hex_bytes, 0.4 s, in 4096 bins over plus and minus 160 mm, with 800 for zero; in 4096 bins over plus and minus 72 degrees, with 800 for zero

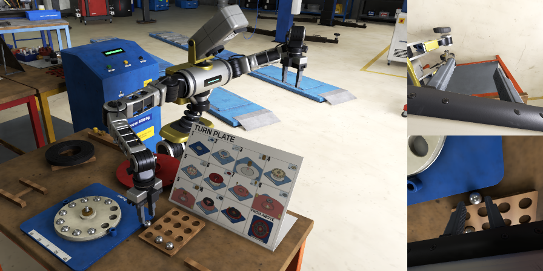R -176 746 894, 0 100 1, 60 0 80, 34. L 389 476 1476, 0 100 0, 54 0 -84, 70. Base. Camera 793, 1 45 89, 100 -1 0

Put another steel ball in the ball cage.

7FA80482C8027FB7F7AFE8008008008008008005C4800800800
